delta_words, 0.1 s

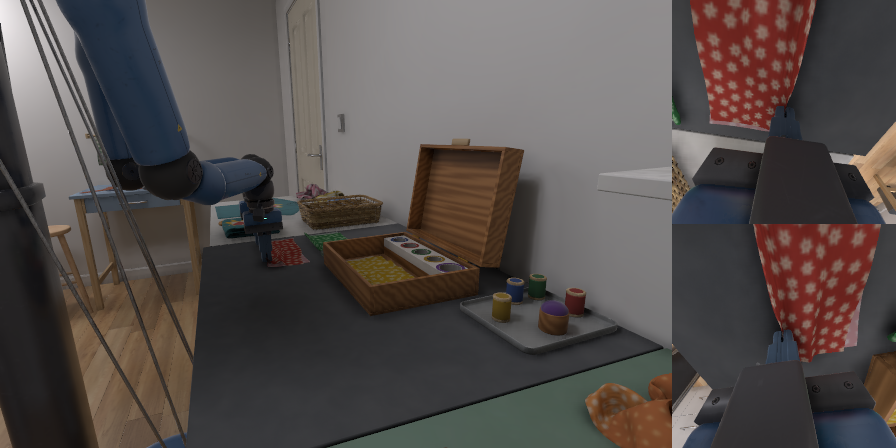R -198 313 950, 2 100 0, 95 -2 30, 2. L -248 313 1111, 2 100 0, -95 2 -30, 2. Base. Camera 332, -1 24 97, 100 4 0

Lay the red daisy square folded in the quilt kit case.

R right 8 up 20 away 3 tipright 2 open 2 L right 7 up 20 away 3 tipaway 1 tipright 1 open 1 B500500500
